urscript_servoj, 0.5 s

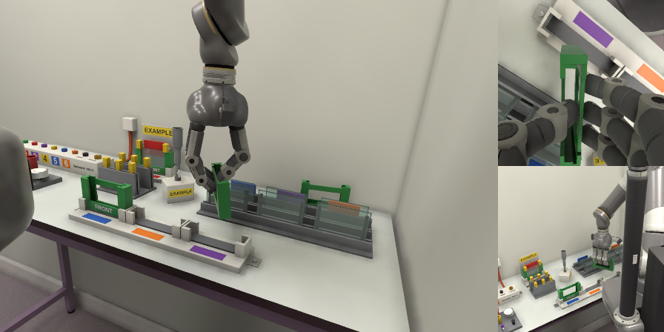R joints 29 30 40 124 -43 43 -117, 490 53 134, 0 1 -100, -77 64 1, 0, tips 0 -13 175, 30 9 178, 0 9 177, -30 9 178. Torso joints 820. Camera 98 -325 328, 76 58 -30, 62 -78 7
servoj([0.4998, 0.5229, 0.7063, 2.1679, -0.7504, 0.7430, -2.0343])
rq_move(255)
set_thumb([0.000, -0.013, 0.175])
set_index([0.030, 0.009, 0.178])
set_middle([0.000, 0.009, 0.177])
set_ring([-0.030, 0.009, 0.178])
set_torso([0.820])

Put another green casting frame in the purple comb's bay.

servoj([0.4288, 0.4188, 0.5518, 2.2098, -0.5105, 0.6908, -1.3400])
set_thumb([0.000, 0.004, 0.167])
set_index([0.030, 0.000, 0.174])
set_middle([0.000, 0.002, 0.174])
set_ring([-0.030, 0.001, 0.174])
